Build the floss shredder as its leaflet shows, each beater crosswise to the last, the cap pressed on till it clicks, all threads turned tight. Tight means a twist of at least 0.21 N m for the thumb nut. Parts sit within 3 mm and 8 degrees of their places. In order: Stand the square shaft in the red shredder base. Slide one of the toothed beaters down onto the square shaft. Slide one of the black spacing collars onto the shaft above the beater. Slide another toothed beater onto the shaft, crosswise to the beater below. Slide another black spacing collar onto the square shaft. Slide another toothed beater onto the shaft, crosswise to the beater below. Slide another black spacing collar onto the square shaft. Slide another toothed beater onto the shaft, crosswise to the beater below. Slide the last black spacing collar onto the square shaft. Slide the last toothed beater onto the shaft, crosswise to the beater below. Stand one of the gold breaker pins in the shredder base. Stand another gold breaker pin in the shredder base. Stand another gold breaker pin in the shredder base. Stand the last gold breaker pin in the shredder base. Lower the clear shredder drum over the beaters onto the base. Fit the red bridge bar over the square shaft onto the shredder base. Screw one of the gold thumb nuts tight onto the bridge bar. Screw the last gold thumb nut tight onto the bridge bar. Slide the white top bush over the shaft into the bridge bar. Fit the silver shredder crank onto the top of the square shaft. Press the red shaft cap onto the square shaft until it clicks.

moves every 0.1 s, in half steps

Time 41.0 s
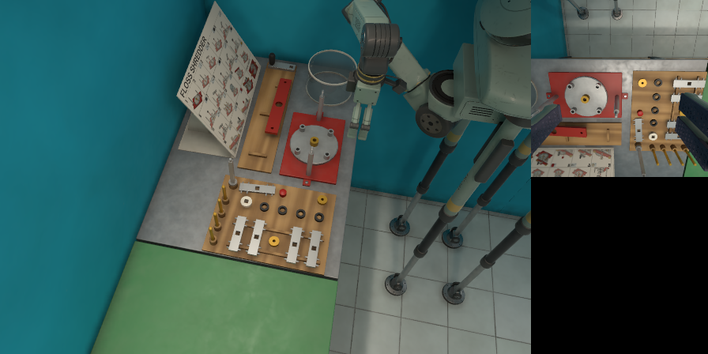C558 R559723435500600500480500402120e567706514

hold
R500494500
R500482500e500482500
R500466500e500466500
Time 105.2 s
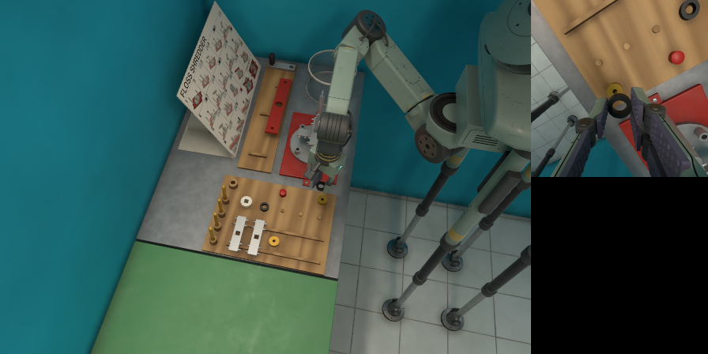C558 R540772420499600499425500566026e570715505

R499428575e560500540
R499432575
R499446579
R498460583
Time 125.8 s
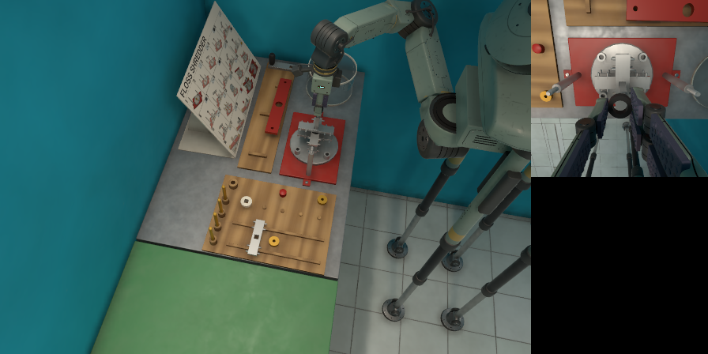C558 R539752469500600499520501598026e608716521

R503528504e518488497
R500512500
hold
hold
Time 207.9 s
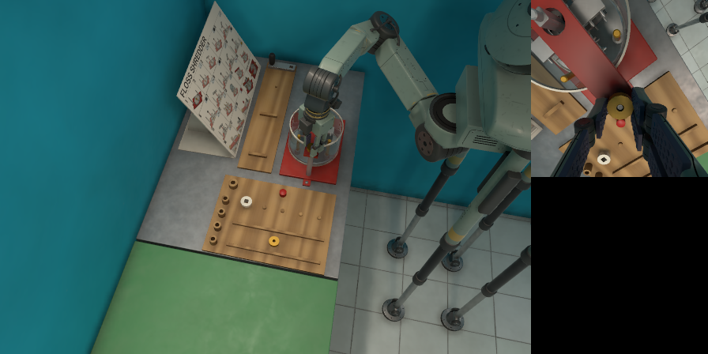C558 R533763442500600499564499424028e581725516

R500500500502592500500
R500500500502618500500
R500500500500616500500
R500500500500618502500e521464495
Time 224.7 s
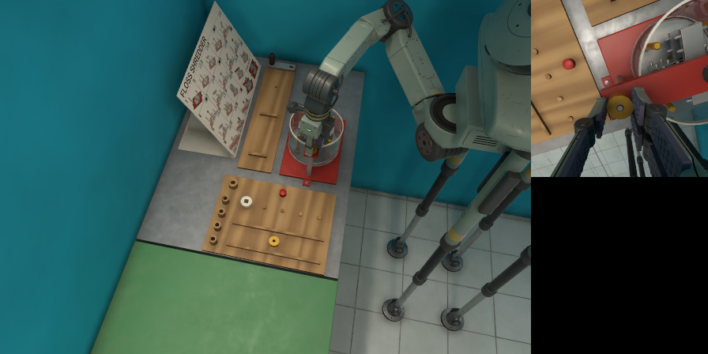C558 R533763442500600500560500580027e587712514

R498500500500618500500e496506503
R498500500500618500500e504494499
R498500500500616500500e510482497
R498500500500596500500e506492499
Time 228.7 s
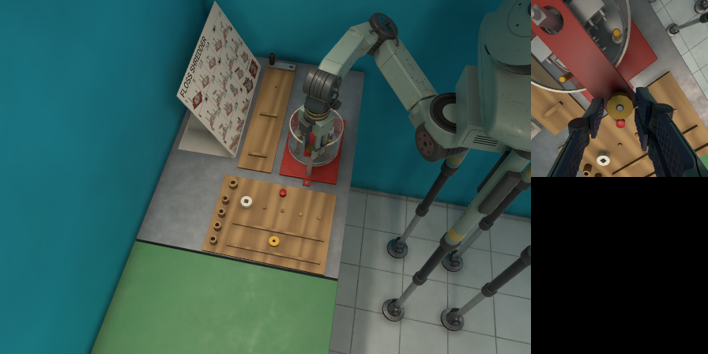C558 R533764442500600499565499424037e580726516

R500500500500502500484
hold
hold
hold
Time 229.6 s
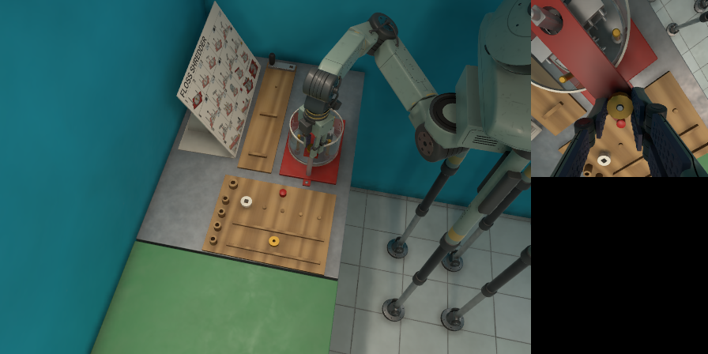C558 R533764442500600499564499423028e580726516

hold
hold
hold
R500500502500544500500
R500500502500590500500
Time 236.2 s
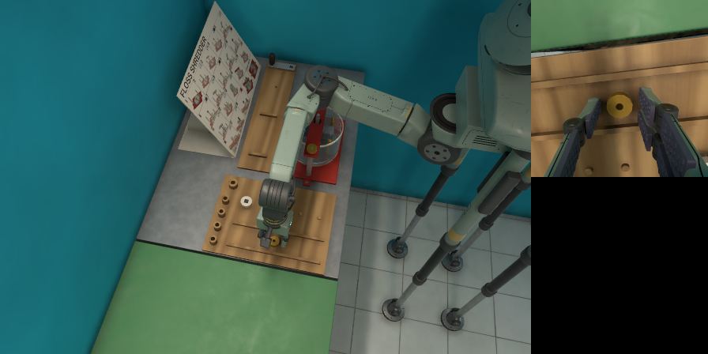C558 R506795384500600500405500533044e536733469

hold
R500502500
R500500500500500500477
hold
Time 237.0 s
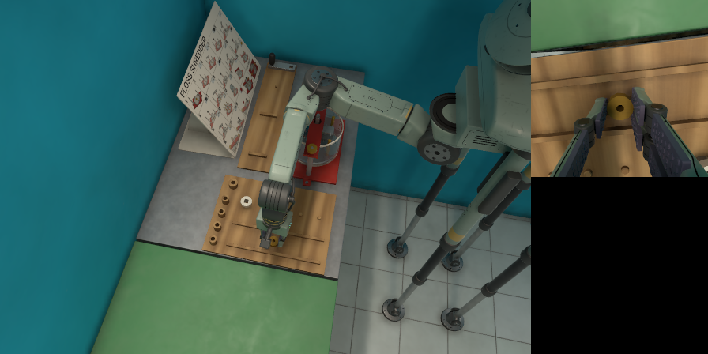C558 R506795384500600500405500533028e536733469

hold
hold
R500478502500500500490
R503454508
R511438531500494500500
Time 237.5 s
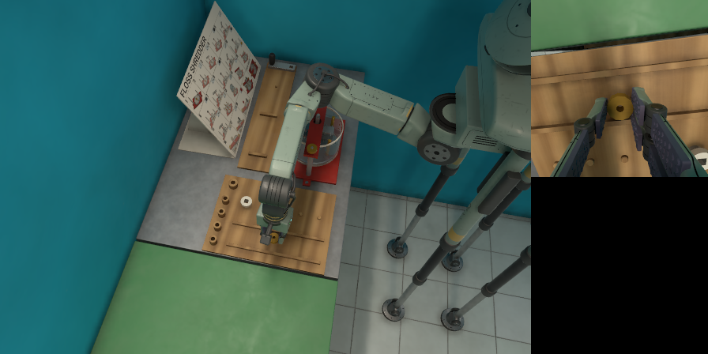C558 R506790385500600500405500532028e537731470

R518436556500488500500
R526438579500482500500
R531442590502478500500
R533444600502476498500
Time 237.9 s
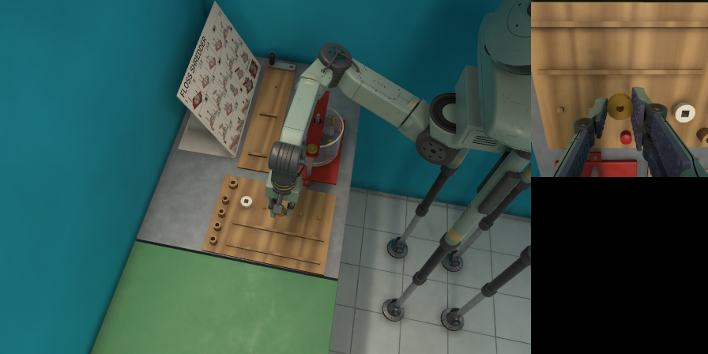C558 R512777401499600500402499519028e545726483

R533446600502476498500
R533448600500476498500
R535446600500476500500e575476572
R535444600502478498500e582466567
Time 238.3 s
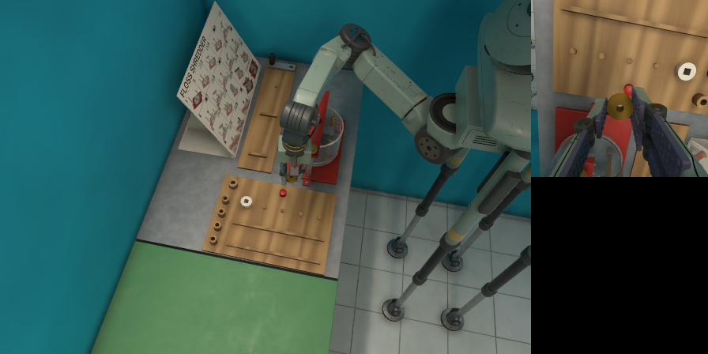C558 R519766422499600499400499503028e559723499

R533446598502478498500e579478559
R533452602502476498500e589480558
R536458606500474500500e597480555
R536466608502476500500e596492551
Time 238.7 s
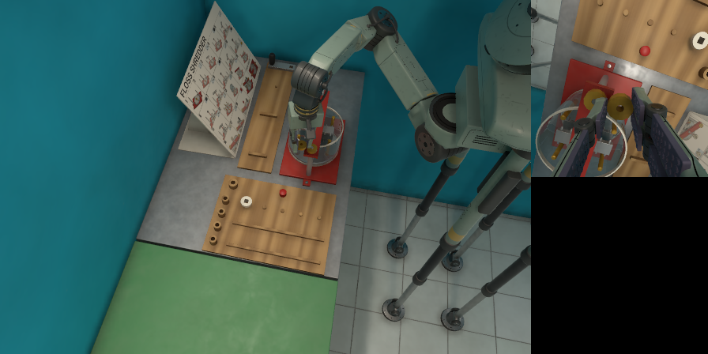C558 R526756443499600499401499486028e578718511

R536478610502474498500e601492544
R537486614502474498500e605498539
R537488612500474498500e610492532
R539490612500474500500e612488522
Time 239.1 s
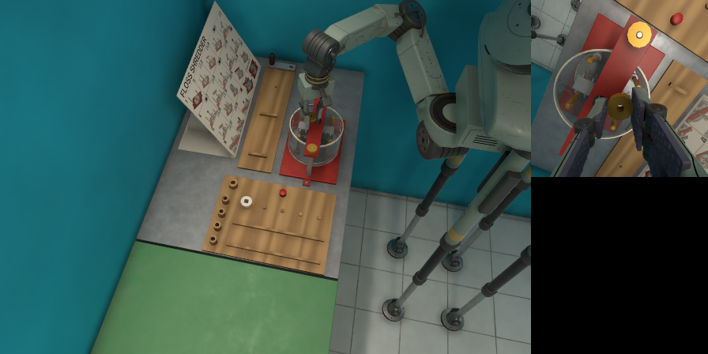C558 R534753466500600499405500468028e599717520

R537490612502474500500e605490515
R536488610502474500500e596492506
R536490610502474500500e587498503
R532500596502478500500e573502500
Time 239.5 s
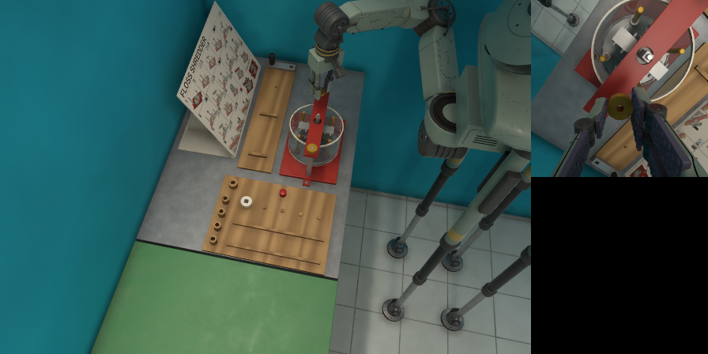C558 R542751489499600500413499451028e620716522

R525512577502482498500e558496496
R515532546502488498500e538498496
R507544523500488500500
R501534504500464500500e509518507
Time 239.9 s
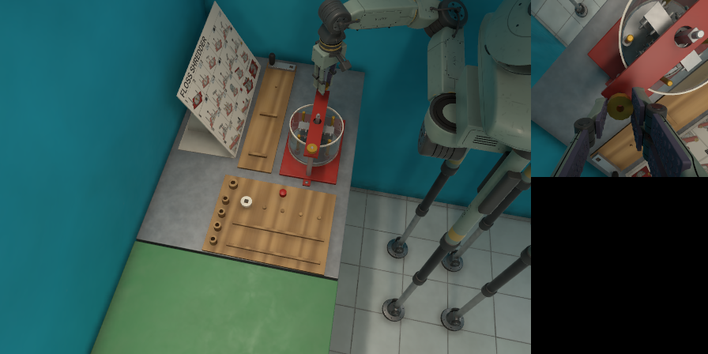C558 R545758497500600500419500442028e629717522

R500516500500436500500e504504501
R500502498500418500500e498504502
R500498500500414500500e502494498
R498498500500414500500e500504502
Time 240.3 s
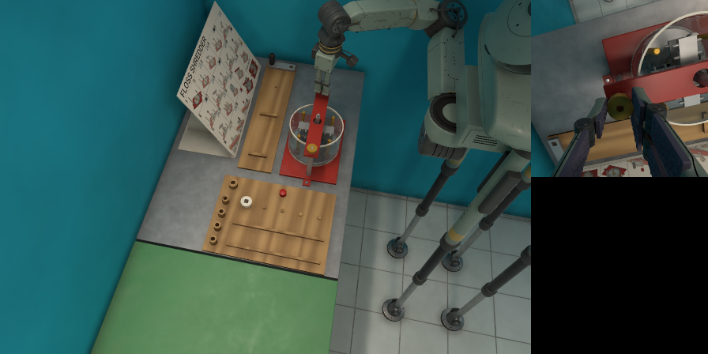C558 R545759497500600500463500407028e629718522

R500498500500418500500
R500500498500430500500
R500502500500450500500
R500500500500474500500
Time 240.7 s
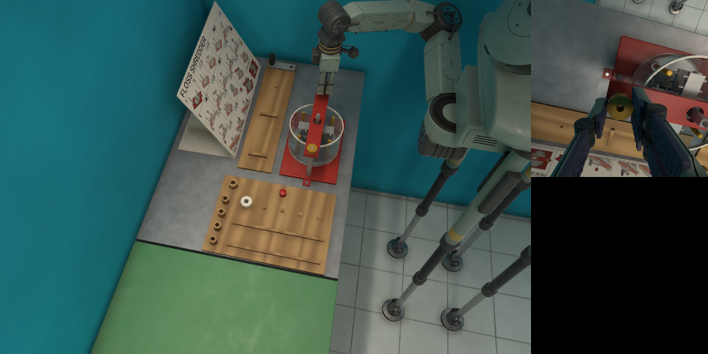C558 R545759497500600500506500400028e627723523

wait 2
R500500500500500500500
hold
R498502500
R498504500
R498510500e504498499
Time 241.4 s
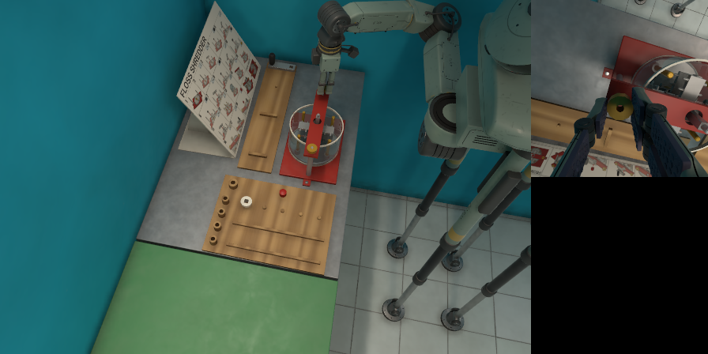C558 R544759497500600500508500400028e627723524

R500516500
R500518500
R500518500
hold
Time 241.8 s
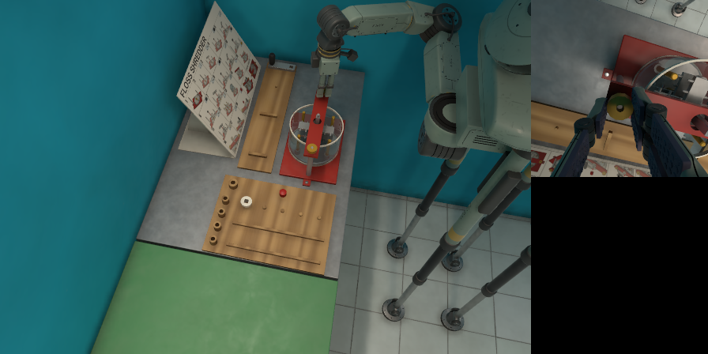C558 R544763497500600500508500400028e627724524

hold
R500502500500544502500
R502502500500588502500
R502502500500610500500
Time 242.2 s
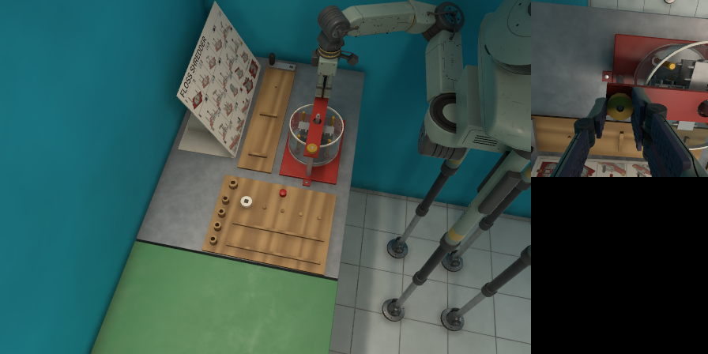C558 R545763497499600500478500402028e629721523

R502502498498608500500e516450482
R500502498498610500500
R500502498500612500500e508468487
R500502498500610500500e503486493
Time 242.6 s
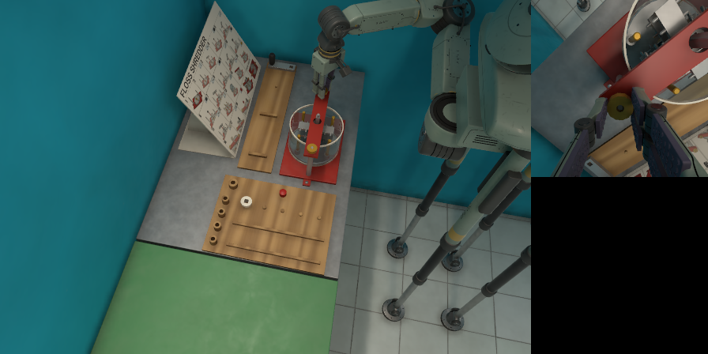C558 R545763497500600501416500446028e632712520

R500502498500610500500e500496498
R500502498500610500500e500496498
R500502498498612500500e499510504
R500502498498610500500e500498500
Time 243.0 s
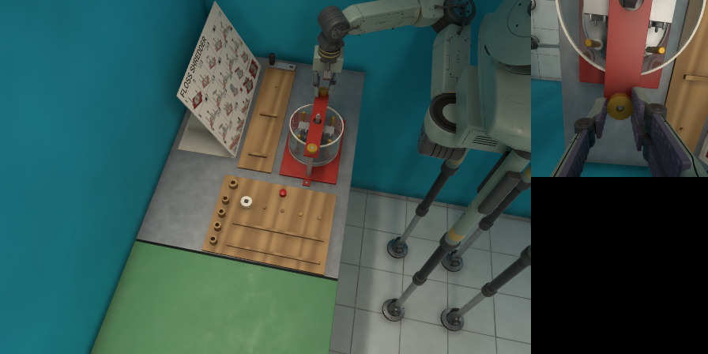C558 R545763497500600500402500521028e632712519

R500502498500612500500e500502502
R500502498500612500500e500500500
R498502498500610500500e498506502
R498502498500610500500e500496498
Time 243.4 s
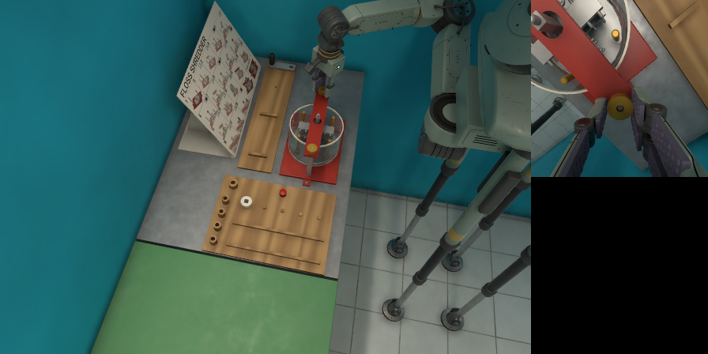C558 R545763497500600500446500584028e631712519

R498502498500610500500e500500500
R498502500500610500500e499506504
R498502500500612500500e498504502
R498502500500612500500e502502502
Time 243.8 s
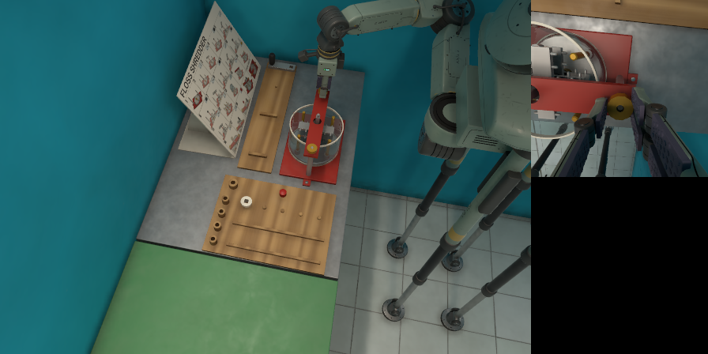C558 R544763497500600500521500598028e631712519

R498502500500610500500e502496498
R498502500500610500500e498506502
R498502500500612500500e502498500
R500502500500612500500e500504502
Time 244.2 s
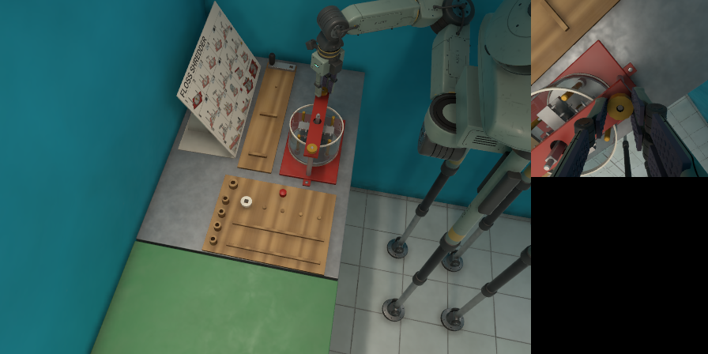C558 R544763497500600500584500555028e631712519

R500502500500612500500e502500500
R500502500500610500500e498506502
R500500500500610500500e502498500
R500500500500610500500e500500500
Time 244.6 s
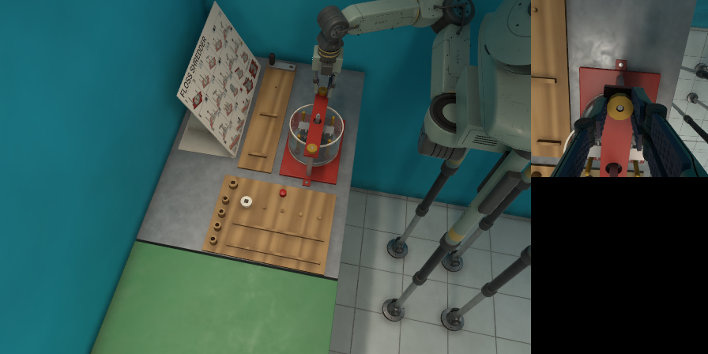C558 R544763497500600500598500478028e631712519

R500500500500606500500e503492495
R500500500500588500500e500504502
R500500500500568500510e500504502
R500500500500536500508
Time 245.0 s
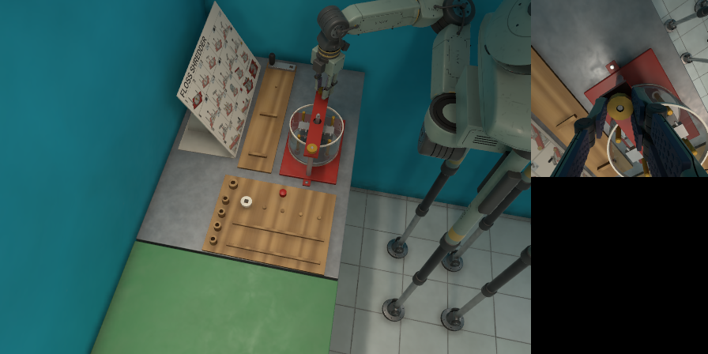C558 R544763497500600500566500425029e631712519

hold
hold
R500502500500492500500
R500500500500454500500
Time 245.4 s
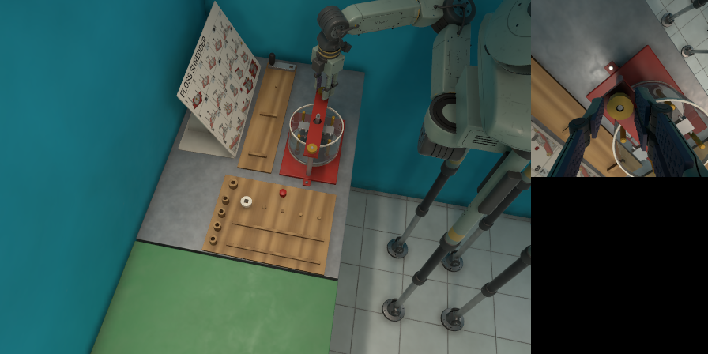C558 R544763497500600500563500422036e632712519

R500500500500410500500
R500500500500386500500e483558523
R500500500500382500500e488536514
R498502500500382500500e493514505
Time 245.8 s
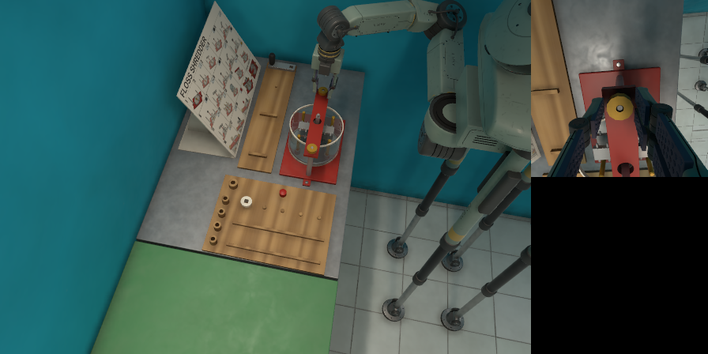C558 R544763497500600500598500482036e629720523

R500500498500382500500e498500500
R500500498500382500500e496504501
R500500498500382500500e502492498
R500500500500380500500e498502500
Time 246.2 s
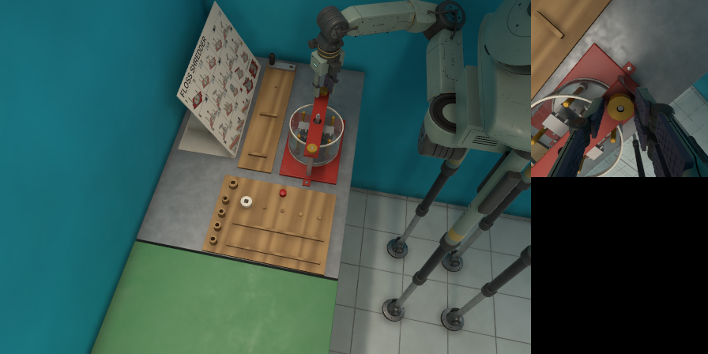C558 R544763497500600500579500562036e629720523

R502500500500384500500e502498500
R500500500500382500500e496508503
R500500500500382500500e502496500
R500500500500382500500e502498500
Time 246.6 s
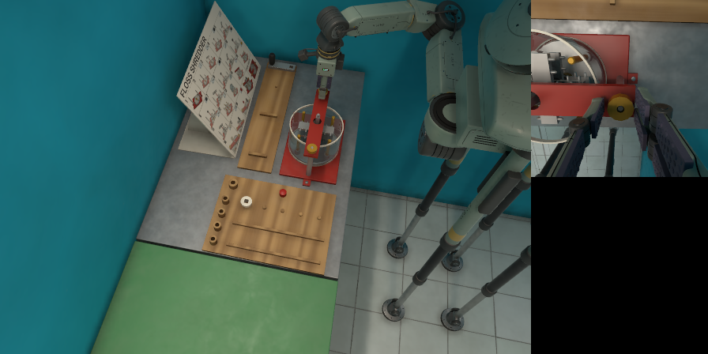C558 R544763497500600500508500600036e629721523

R502500500500382500500e506492497
R502500500500382500500e500504500
R500500500500382500500e502500500
R500500500500382500500e498506502
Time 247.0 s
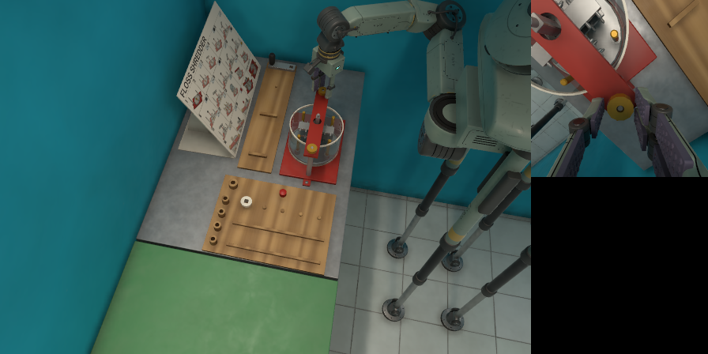C558 R544763497500600500432500573036e629720523

R502500500500380500500e502500500
R500500500500382500500e506496499
R500500502500382500500e502498500
R500500502500382500500e500500500
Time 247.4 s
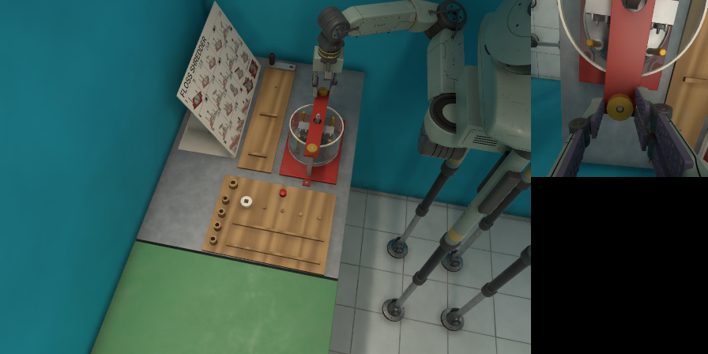C558 R545763497500600500400500498036e629720523

R500500500500380500500e498508502
R500500500500384500500e500500500
R498500500500384500500e498502500
R500500502500384500500e502494498
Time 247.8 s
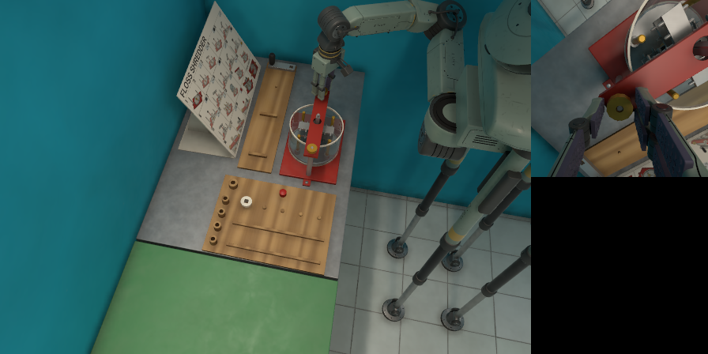C558 R545763497500600500435500424036e629721523

R500500500500386500500e498504500
R500500500500406500500
R498500500500432500500
R500500502500462500500
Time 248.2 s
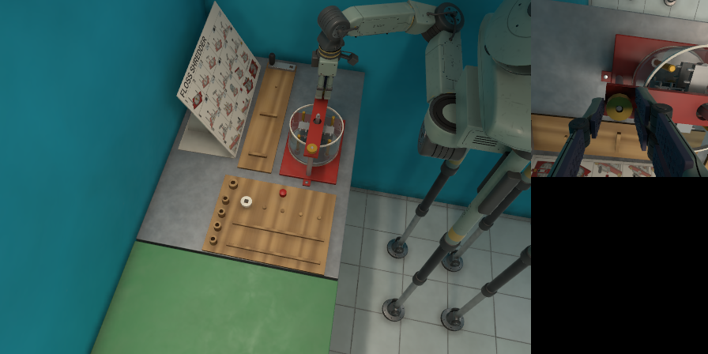C558 R544763497500600500496500400036e628724524

R500500500
hold
R500500500502500500500
hold
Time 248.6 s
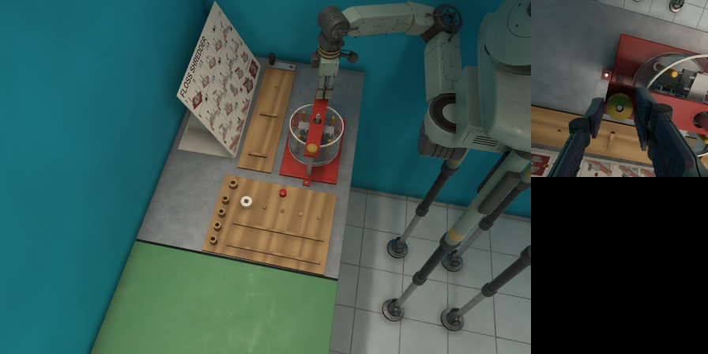C558 R544763497500600500503500400036e628724524

R500500500500500500485
hold
hold
hold
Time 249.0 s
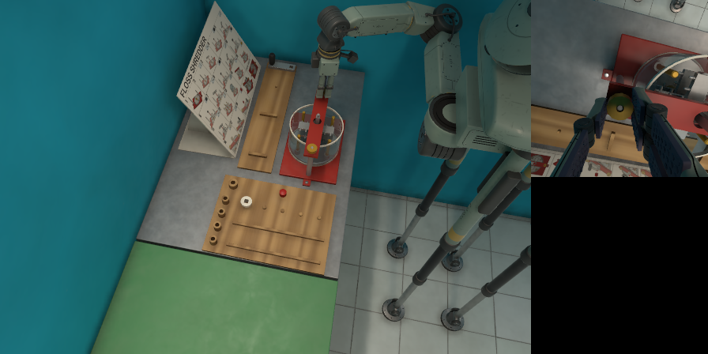C558 R544763497500600500503500400028e628724524

hold
hold
hold
R500500500500500500490
hold
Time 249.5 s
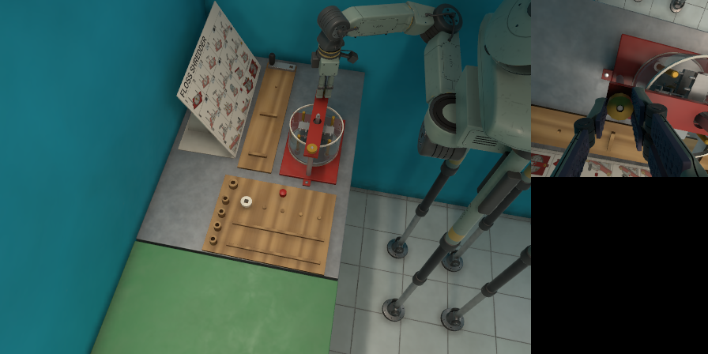C558 R544763497500600500503500400028e628724524

hold
hold
hold
R500500500500546500500
R502500500500594500500e514456486
